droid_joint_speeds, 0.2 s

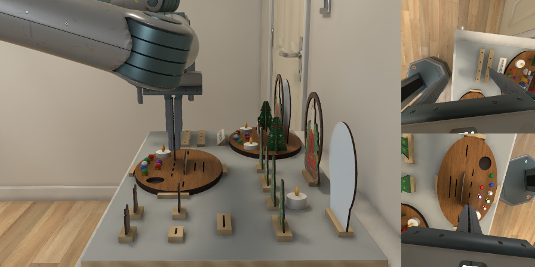R joints 70 26 -78 99 -107 96 5, 593 -90 64, -1 0 -100, -91 42 1, 3. L joints 83 27 -85 91 -96 92 -37, 649 123 136, 0 0 -100, 98 -17 0, 128. Torso joints 714. Camera 247 -1041 343, 39 89 -24, 92 -40 -2

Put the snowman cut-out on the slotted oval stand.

[0.00, 0.00, 0.00, -0.02, -0.01, -0.01, -0.01, 1.00, 0.00, 0.00, 0.00, 0.00, 0.00, 0.00, 0.00, 0.00, 0.000]
